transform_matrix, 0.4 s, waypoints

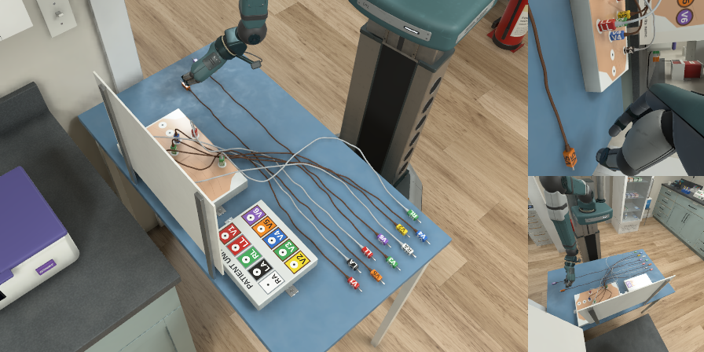R 463 -355 80, 3 -65 -76, 100 2 2, 10, tips 16 29 124, 15 65 125, 7 44 74. Base. Camera 1148 493 1199, -42 -36 -83, -66 76 1
matrix: 0.000 1.000 0.027 0.463 0.758 0.017 -0.653 -0.355 -0.653 0.020 -0.757 0.080; gripper: 0.010; thumb: 0.016 0.029 0.124; index: 0.015 0.065 0.125; middle: 0.007 0.044 0.074
base: 0.000 0.000 0.000

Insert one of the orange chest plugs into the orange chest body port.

matrix: -0.087 0.996 0.004 0.456 0.689 0.063 -0.722 -0.387 -0.719 -0.060 -0.692 0.024; thumb: 0.016 0.030 0.124; middle: 0.007 0.044 0.075
